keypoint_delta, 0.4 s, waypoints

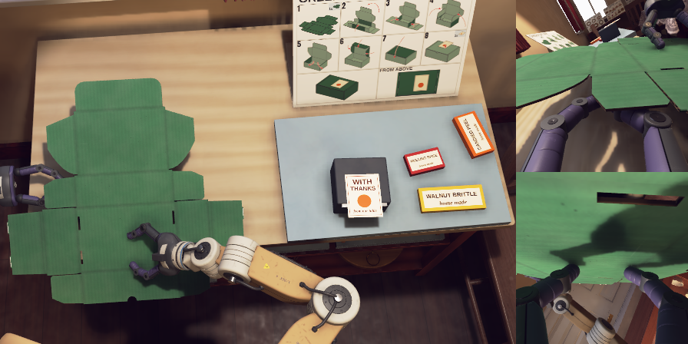R -271 1368 354, -79 57 22, 6 43 -90, 50, tips 0 -34 146, 0 33 147. L -445 1328 502, 99 10 12, 6 44 -90, 0, tips 0 8 145, 0 -5 146. Base. Camera 1389, 1 93 37, 100 -1 0

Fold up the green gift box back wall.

R500506502502500507502505499t500499500i500500501 L547503504500495489502495489t500497499i500504498 B500500500
